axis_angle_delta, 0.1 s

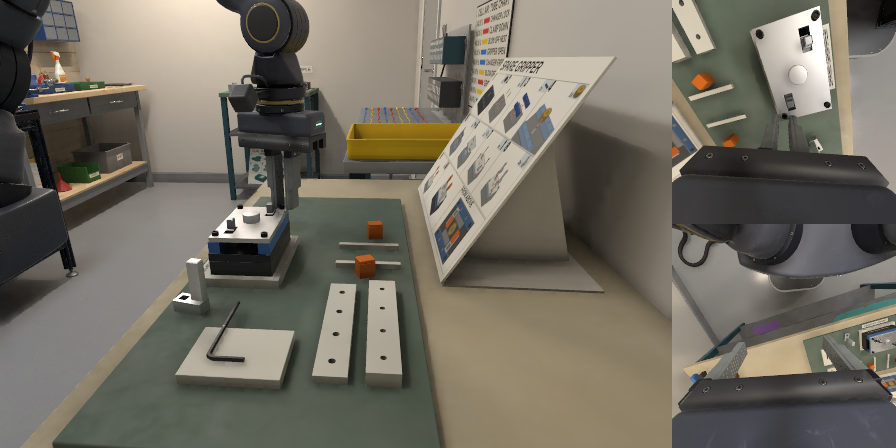R 274 -121 320, 0 0 -100, 0 100 0, 110. L 443 322 83, 0 0 -100, -99 14 0, 13. Base. Camera 693 -208 266, -29 89 -36, 95 31 -1

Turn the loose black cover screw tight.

right position: 0.0 0.0 0.0; rotation: -0.01 -1.00 0.00 0.1
left position: -0.4 -0.1 0.0; rotation: 0.01 0.00 1.00 31.0
base: 0.0 0.0 0.0
